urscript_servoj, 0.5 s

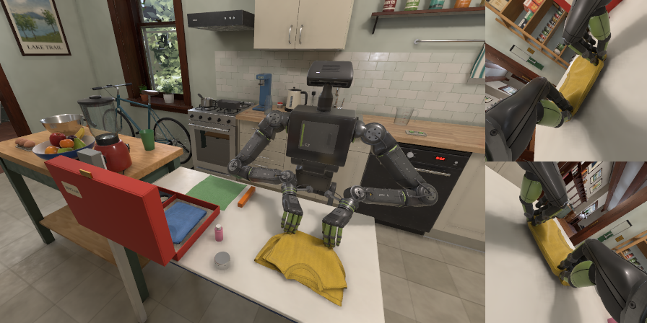R joints 33 31 -72 124 -14 -69 49, 428 -13 828, 48 1 -88, 75 51 41, 0, tips 13 39 125, 25 49 125, 2 51 127, -13 47 122, -28 49 109. L joints 18 48 -53 130 -6 -53 41, 428 122 826, 47 -1 -88, -75 52 -41, 0, tips 10 -38 124, 19 -48 125, 4 -52 128, -13 -47 121, -28 -49 110. Torso joints 393. Base. Camera 1110 73 1469, -81 -37 -45, -41 91 1
servoj([0.5741, 0.5348, -1.2616, 2.1618, -0.2389, -1.2081, 0.8509]) # right
rq_move(255) # right
set_thumb([0.013, 0.039, 0.125]) # right
set_index([0.025, 0.049, 0.125]) # right
set_middle([0.002, 0.051, 0.127]) # right
set_ring([-0.013, 0.047, 0.122]) # right
set_little([-0.028, 0.049, 0.109]) # right
servoj([0.3082, 0.8378, -0.9223, 2.2666, -0.1040, -0.9276, 0.7125]) # left
rq_move(255) # left
set_thumb([0.010, -0.038, 0.124]) # left
set_index([0.019, -0.048, 0.125]) # left
set_middle([0.004, -0.052, 0.128]) # left
set_ring([-0.013, -0.047, 0.121]) # left
set_little([-0.028, -0.049, 0.110]) # left
set_torso([0.393])
set_base([0.000, 0.000, 0.0000])

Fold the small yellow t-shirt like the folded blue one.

servoj([0.5875, 0.5418, -1.2489, 2.1650, -0.1770, -1.2181, 0.8384]) # right
set_thumb([0.016, 0.042, 0.123]) # right
set_index([0.022, 0.051, 0.125]) # right
set_middle([0.003, 0.058, 0.126]) # right
set_ring([-0.014, 0.059, 0.123]) # right
set_little([-0.030, 0.060, 0.111]) # right
servoj([0.3352, 0.8593, -0.9200, 2.2652, -0.0286, -0.9330, 0.7030]) # left
set_thumb([0.016, -0.041, 0.122]) # left
set_index([0.021, -0.057, 0.127]) # left
set_middle([0.004, -0.058, 0.126]) # left
set_ring([-0.013, -0.056, 0.122]) # left
set_little([-0.030, -0.060, 0.111]) # left
set_base([0.000, 0.000, 0.0002])
